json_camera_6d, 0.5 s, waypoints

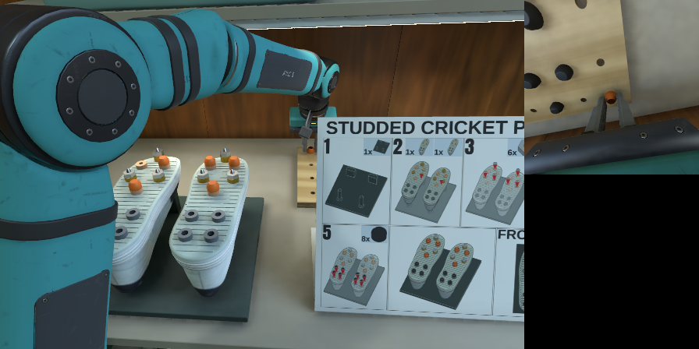R 130 -75 903, 7 62 78, -99 -1 10, 19. Base. Camera 478, -5 -83 -55
{"arm": {"position": [0.130, -0.075, 0.903], "rotation": [-0.072, 0.786, -0.615, -0.995, -0.013, 0.099], "gripper": 0.019}, "base": [0.000, 0.000, 0.000]}

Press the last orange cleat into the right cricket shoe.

{"arm": {"position": [0.128, -0.084, 0.895], "rotation": [-0.072, 0.790, -0.608, -0.995, -0.012, 0.102], "gripper": 0.009}, "base": [0.000, 0.000, 0.000]}
